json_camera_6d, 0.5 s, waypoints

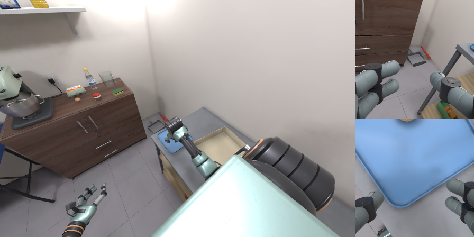R -15 148 795, 2 48 88, 99 -13 5, 71, tips 0 -44 146, 12 43 147, -12 43 147. L -386 335 573, -9 -41 91, 96 -27 -3, 34, tips 0 26 146, 12 -25 147, -12 -25 146. Base. Head -38 45. Camera 770, 0 -71 -71
{"right": {"position": [-0.015, 0.148, 0.795], "rotation": [-0.142, -0.865, 0.481, 0.990, -0.132, 0.053], "gripper": 0.071, "thumb": [0.000, -0.044, 0.146], "index": [0.012, 0.043, 0.147], "middle": [-0.012, 0.043, 0.147]}, "left": {"position": [-0.386, 0.335, 0.573], "rotation": [-0.255, -0.870, -0.422, 0.963, -0.270, -0.025], "gripper": 0.034, "thumb": [0.000, 0.026, 0.146], "index": [0.012, -0.025, 0.147], "middle": [-0.012, -0.025, 0.146]}, "base": [0.000, 0.000, 0.000], "head": [-0.663, 0.785]}

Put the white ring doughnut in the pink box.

{"right": {"position": [-0.036, 0.063, 0.916], "rotation": [-0.056, -0.845, 0.532, 0.998, -0.050, 0.026], "gripper": 0.071, "thumb": [0.000, -0.045, 0.146], "index": [0.012, 0.044, 0.147], "middle": [-0.012, 0.044, 0.147]}, "left": {"position": [-0.385, 0.335, 0.573], "rotation": [-0.255, -0.870, -0.422, 0.963, -0.270, -0.026], "gripper": 0.034, "thumb": [0.000, 0.026, 0.146], "index": [0.012, -0.025, 0.147], "middle": [-0.012, -0.025, 0.146]}, "base": [0.000, 0.000, 0.000], "head": [-0.660, 0.786]}
